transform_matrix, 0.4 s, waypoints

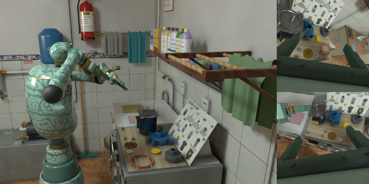R 313 -303 477, 73 15 -67, 28 -95 10, 110. L 474 -171 372, 60 -62 -50, -35 -77 53, 110. Base. Camera 110 -1699 797, 28 92 -28, 96 -29 0
right matrix: 0.622 0.283 0.730 0.313 0.260 -0.954 0.149 -0.303 0.738 0.097 -0.667 0.477; gripper: 0.110
left matrix: 0.716 -0.354 0.602 0.474 0.144 -0.769 -0.623 -0.171 0.683 0.533 -0.499 0.372; gripper: 0.110
base: 0.000 0.000 0.000

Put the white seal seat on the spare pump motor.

right matrix: 0.622 0.283 0.730 0.313 0.260 -0.954 0.149 -0.302 0.739 0.098 -0.667 0.477
left matrix: 0.650 -0.438 0.621 0.455 -0.245 -0.894 -0.374 -0.148 0.719 0.091 -0.689 0.333
